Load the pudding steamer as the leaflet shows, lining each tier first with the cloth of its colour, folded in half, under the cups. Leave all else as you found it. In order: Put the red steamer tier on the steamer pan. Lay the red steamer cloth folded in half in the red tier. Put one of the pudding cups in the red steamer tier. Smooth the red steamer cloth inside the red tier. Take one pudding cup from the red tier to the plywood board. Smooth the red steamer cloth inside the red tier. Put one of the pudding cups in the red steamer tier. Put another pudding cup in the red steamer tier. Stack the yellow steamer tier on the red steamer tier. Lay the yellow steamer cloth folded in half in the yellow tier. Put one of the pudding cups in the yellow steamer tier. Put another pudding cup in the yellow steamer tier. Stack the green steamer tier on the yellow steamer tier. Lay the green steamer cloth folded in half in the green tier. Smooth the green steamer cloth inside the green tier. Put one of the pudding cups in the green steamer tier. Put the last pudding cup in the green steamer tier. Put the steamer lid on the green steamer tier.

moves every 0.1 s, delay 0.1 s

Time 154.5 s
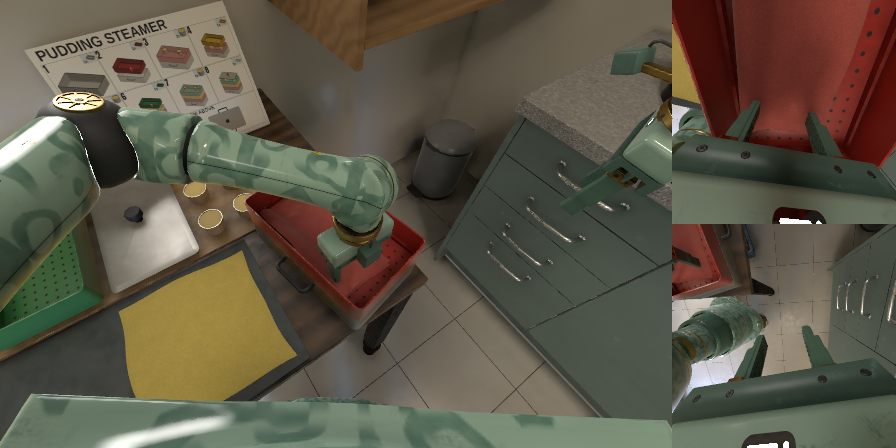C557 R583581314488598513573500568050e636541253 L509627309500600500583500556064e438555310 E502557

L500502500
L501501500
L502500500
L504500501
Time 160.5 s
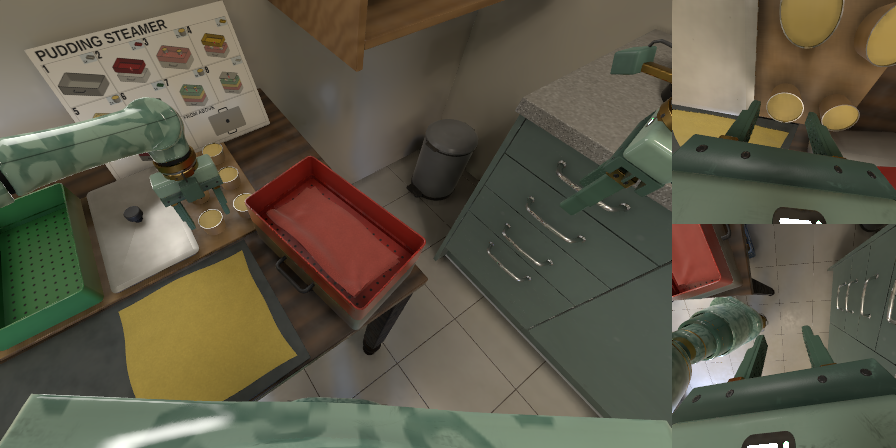C557 R583581314488598513573500568050e636541253 L434635341509598485585500553064e392559290 E502557

L500512500
L501508500
L500505500
L499503499
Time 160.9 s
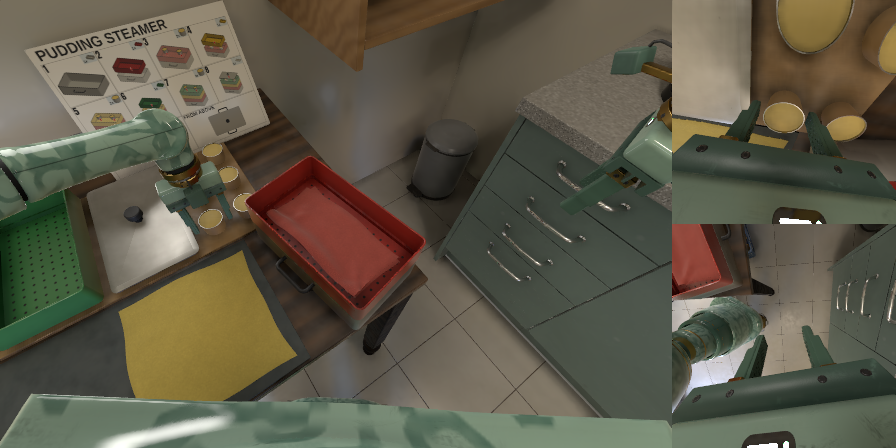C557 R583581314488598513573500568050e636541253 L434640342509598485585500553064e393562290 E502557

L500501499
hold
L500499500500500500489
hold
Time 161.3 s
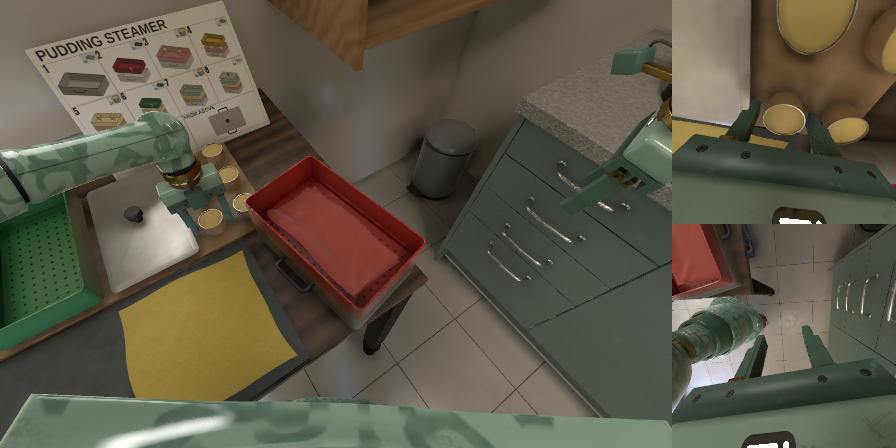C557 R583581314488598513573500568050e636541253 L434641341509599485585500553062e393562290 E502557

hold
L500500499
L500500499500500500488
hold
hold
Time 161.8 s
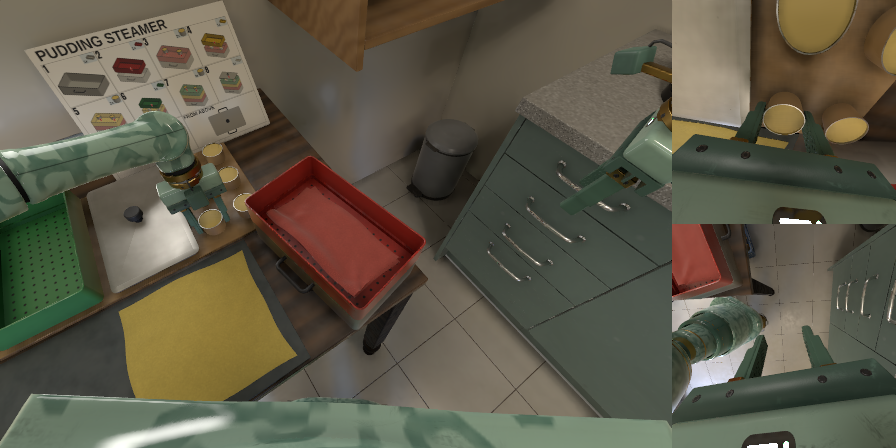C557 R583581314488598513573500568050e636541253 L434641341509599485585500553050e393562290 E502557

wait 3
L500490500
L500480500
L500469500
L500461499
